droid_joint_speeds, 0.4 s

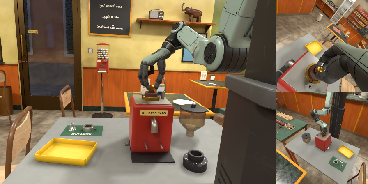R joints -17 14 97 39 -108 -78, 471 247 283, 1 0 -100, -32 95 0, 19, tips 19 36 149, 31 74 151, 7 74 150, -13 52 67. Torso joints 835. Camera -325 216 418, 97 11 -21, 12 -99 5

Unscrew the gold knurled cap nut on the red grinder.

[-0.06, -0.43, 0.55, -0.42, 0.72, 1.29, 0.71, 0.000, -0.016, 0.000, -0.002, 0.025, -0.002, 0.000, 0.019, 0.001, 0.000, -0.006, 0.016, 0.000]
